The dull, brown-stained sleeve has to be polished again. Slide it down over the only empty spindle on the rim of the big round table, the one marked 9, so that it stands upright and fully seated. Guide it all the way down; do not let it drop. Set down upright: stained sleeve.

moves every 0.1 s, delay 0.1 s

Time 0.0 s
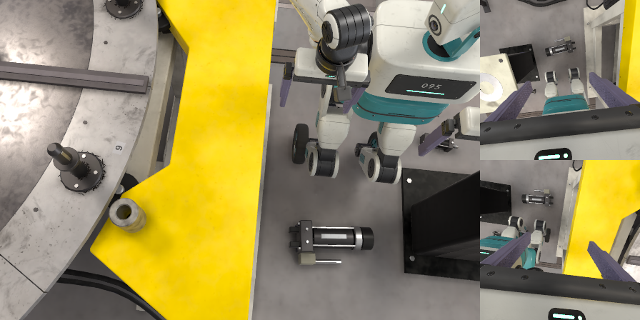C571 R541698349500600500400500509128e524666413 L618704324500600500400500509128e676661366

hold
R496502498499501501500
R489505495497503502500e489508499
R477511490495505504500e483513500
R465516485492508506500
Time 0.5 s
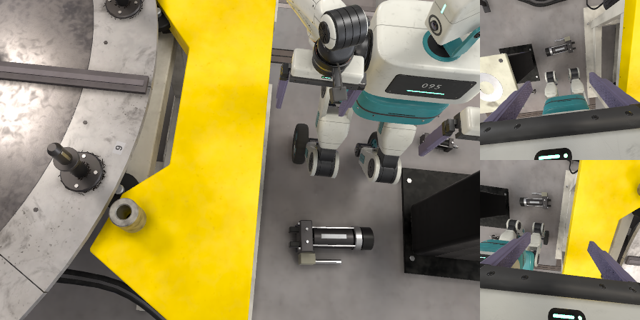C571 R536701347497600496401497513128e520669413 L618704324500600500400500509128e676661366

R458519482490510508500
R454521480489511509500
R451522479488511509500
R451522480488511509500
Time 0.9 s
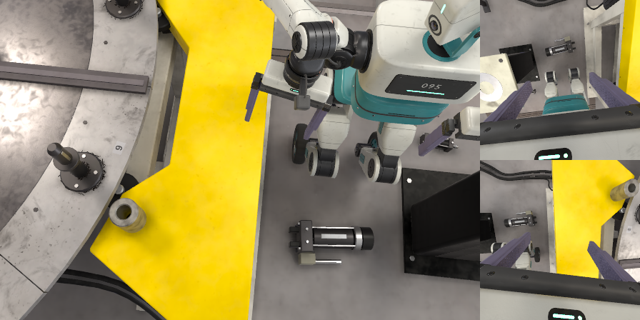C571 R516710338483597482405489530128e512677416 L618704324500600500400500509128e676661366

R451521480488511510500
R451521480488511510500
R452521480488511510500
R451521480488512510500
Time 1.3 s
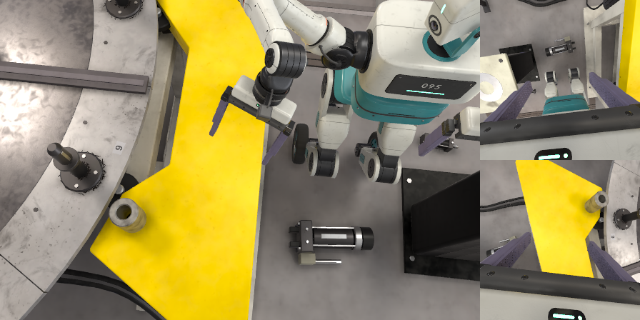C571 R495720329466589469414484548128e505685419 L618704324500600500400500509128e676661366

R451521481488512510500
R452522481488511509500
R452522481488511509500
R452521482488512510500
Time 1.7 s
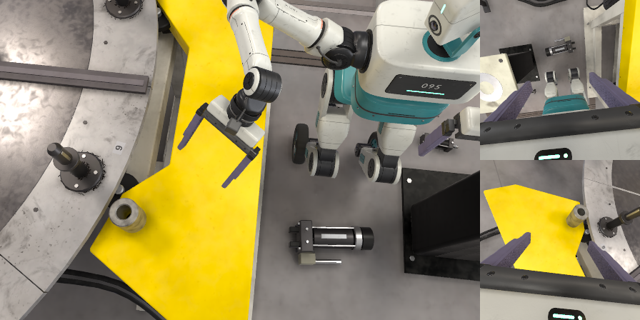C571 R474730320449577462426483565128e500693419 L618704324500600500400500509128e676661366

R452522482488512510500
R452522482488511510500
R452523483488511510500
R453524483488511510500
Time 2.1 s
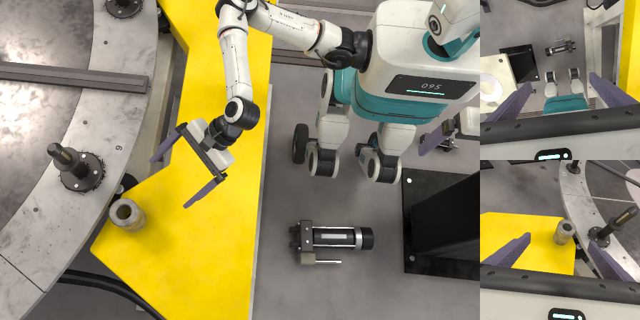C571 R453740312432561460441487580128e496699414 L618704324500600500400500509128e676661366

R454525484488511510500
R455525484488511509500
R460524486488511509500
R466523488490509508500
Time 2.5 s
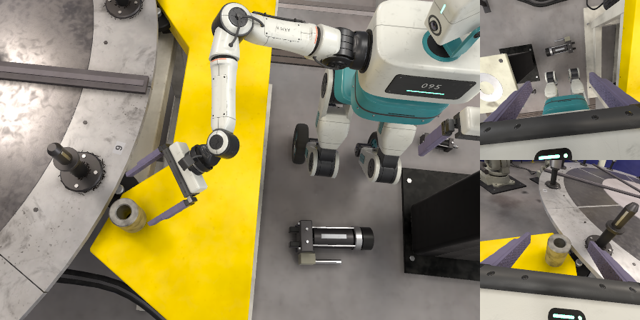C571 R434751305418545464457495590128e495704402 L618704324500600500400500509128e676661366

R475519491492507506500
R485514495495504504500
R493509498497502503500
R497503499
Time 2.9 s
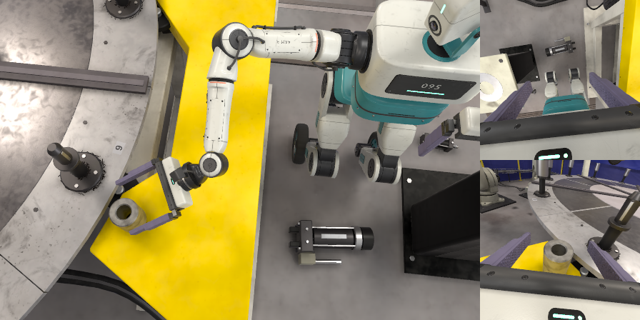C571 R426758302413536467464500593128e495706394 L618704324500600500400500509128e676661366

hold
hold
R500501500
R498505500
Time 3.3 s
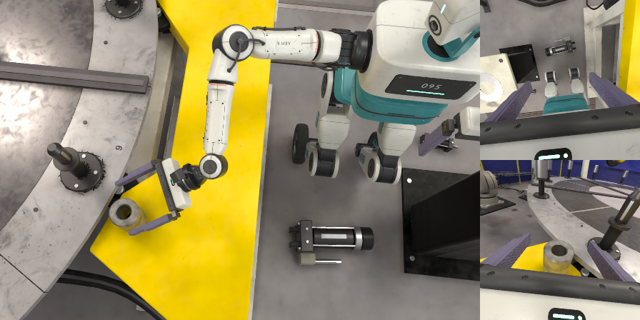C571 R426758302413536467465500594128e495706393 L618704324500600500400500509128e676661366

R494511499
R490519497
R488527495
R487530495
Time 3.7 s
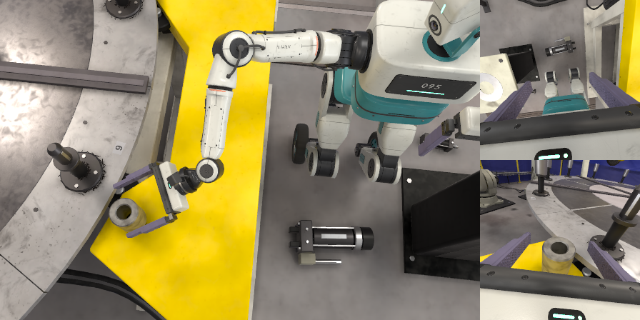C571 R422766301412536467465500594128e496709389 L618704324500600500400500509128e676661366

R487529496
R490524496
R492520498
R494514498e504503488
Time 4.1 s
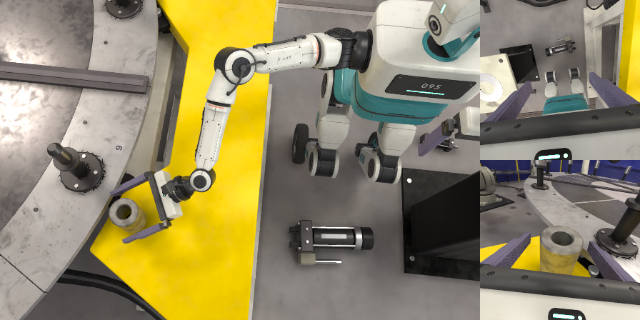C571 R417777299412535467465500594128e497713382 L618704324500600500400500509128e676661366

R496509498e504501488
R499504499e502500495
Re500500499
hold
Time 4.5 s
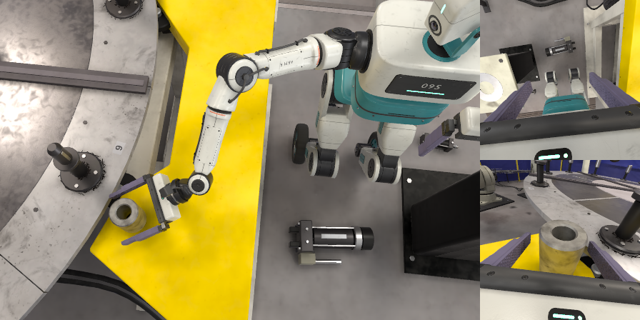C571 R416779299412535467465500594128e498713379 L618704324500600500400500509128e676661366

R500500500
R500500500500500499460
R499500500500500500460
R499500500500500500460
R500500500500500500460
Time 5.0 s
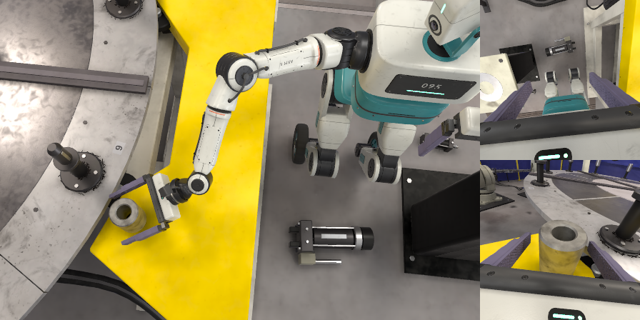C571 R416779299413536467465500594107e498713379 L618704324500600500400500509128e676661366

R500499500500500500460
R500500500500500500460
R500500500500500500460
R501500500500500500490
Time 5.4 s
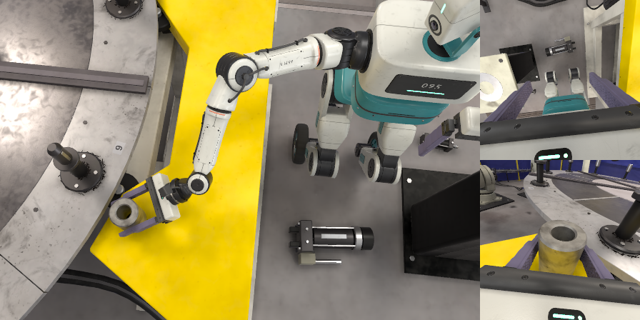C571 R416779299413536467465500594079e498713379 L618704324500600500400500509128e676661366

R501499500500500500490
R501494500500500500490
R500487500
R499473500
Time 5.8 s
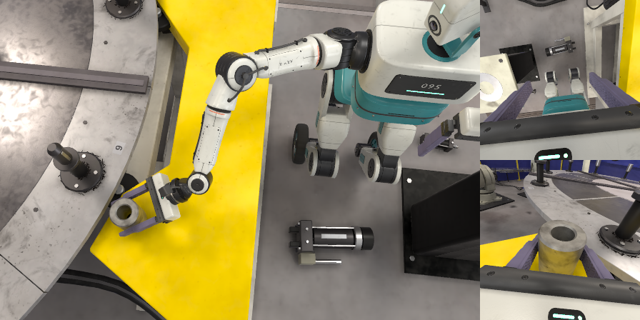C571 R416779299413537467465500594079e498712380 L618705324500600500400500509128e676661366

R499459500
R500448502499502501500
R498444504
R496442505500502501500
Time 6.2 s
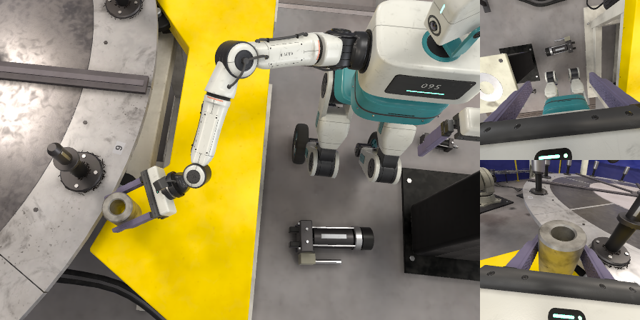C571 R415760300413537468466500594079e498704386 L618705324500600500400500509128e676661366

R493442507500503501500
R492442508499503501500e503486510
R490444510499502501500
R486446513500502501500
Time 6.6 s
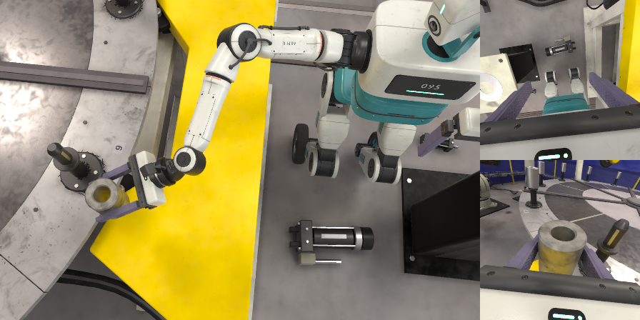C571 R411737304411537472470500595079e500697391 L618705324500600500400500509128e676661366

R483447516500502501500
R480451519499503501500
R475456523499503501500
R471462527500502501500
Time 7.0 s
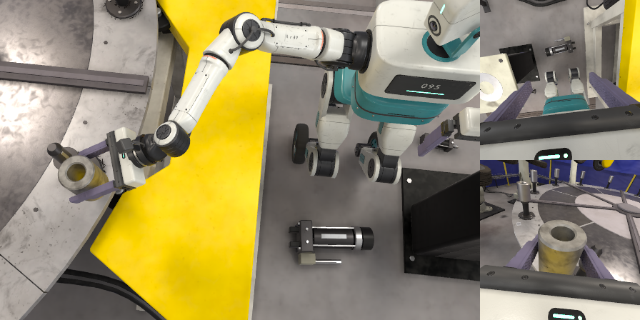C571 R401717312410537475473500596079e501694392 L618705324500600500400500509128e676661366

R468468530500502501500
R466477532500503501500
R466485531
R470492527500502501500
